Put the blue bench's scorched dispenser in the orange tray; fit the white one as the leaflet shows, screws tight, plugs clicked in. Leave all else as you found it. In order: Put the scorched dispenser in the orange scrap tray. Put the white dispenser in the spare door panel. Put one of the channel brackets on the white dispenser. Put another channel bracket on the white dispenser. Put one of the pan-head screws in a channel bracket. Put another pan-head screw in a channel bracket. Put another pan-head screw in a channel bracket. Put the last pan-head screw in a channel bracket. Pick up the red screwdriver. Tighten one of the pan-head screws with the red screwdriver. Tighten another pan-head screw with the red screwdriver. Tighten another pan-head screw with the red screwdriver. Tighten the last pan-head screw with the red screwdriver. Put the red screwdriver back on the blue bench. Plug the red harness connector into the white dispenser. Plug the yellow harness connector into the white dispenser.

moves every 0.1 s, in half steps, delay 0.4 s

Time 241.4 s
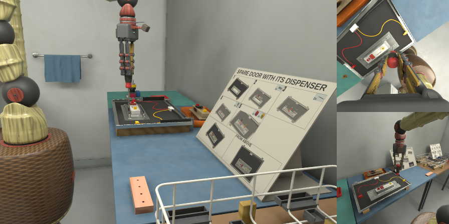C514 R463525511500600500464500407030e362438489

R498504498
R498504498500508500500
R498502498502546500500
R498502498502590500500
R498502500502616500500
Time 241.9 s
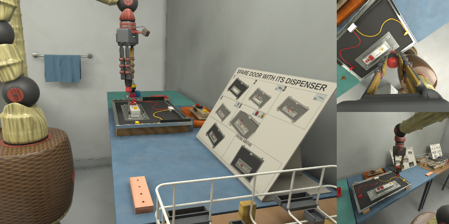C514 R463529511500600500464500407030e363439489

R496502499500622500500
R496502499500622500500
R498504500502622498500
R498502500502622500500
R498502500502622500500
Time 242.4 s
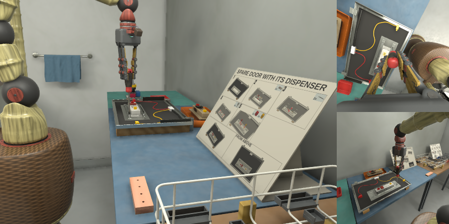C514 R463529510500600500416500445030e363439489

R498502500502622498500
R498502500502622498500
R500502500502622498500
R500502500502622498500
R500502500502622498500
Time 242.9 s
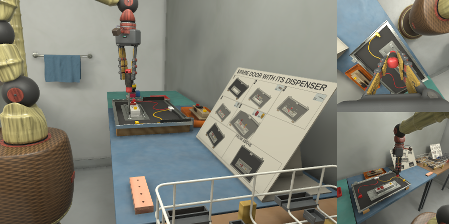C514 R463530511500600499412500547030e364439489

R500502498502622498500
R500502498502622498500
R500502498503622496500
R500502498501622496500
R500502498501622496500
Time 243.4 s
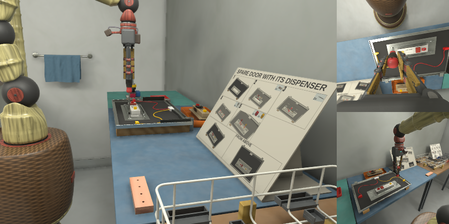C514 R463530511499600499499501600030e364439489

R500502498500622498500
R499502496501622496500
R499502496501622496500
R499500496501622496500
R498502498500622498500
